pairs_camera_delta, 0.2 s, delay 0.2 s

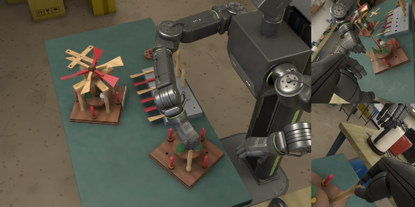R 120 145 1269, 5 67 74, 66 53 -53, 0, tips 13 29 104, 14 47 106, 6 38 54, -9 35 49, -18 34 44. L 292 163 1136, 1 65 76, 90 32 -29, 36, tips 12 -15 104, 18 -63 105, 3 -64 105, -10 -64 102, -23 -66 92. Base. Camera 1233, -1 -66 -75

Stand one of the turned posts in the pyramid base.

R: position x=+0 y=+3 z=+5 rotation rx=+0.1 ry=+0.0 rz=+0.0 grip=+1 thumb thumb_x=+2 thumb_y=+7 thumb_z=-2 index index_x=+1 index_y=-8 index_z=-3 middle middle_x=+0 middle_y=-1 middle_z=+1 ring ring_x=+0 ring_y=+1 ring_z=-1 little little_x=+0 little_y=+0 little_z=+0 | L: position x=+0 y=+0 z=+0 grip=+1 thumb thumb_x=+0 thumb_y=+0 thumb_z=+0 index index_x=+0 index_y=+0 index_z=+0 middle middle_x=+0 middle_y=+0 middle_z=+0 ring ring_x=+0 ring_y=-1 ring_z=+0 | base forward=+0 left=+0 turn_left=+0.0
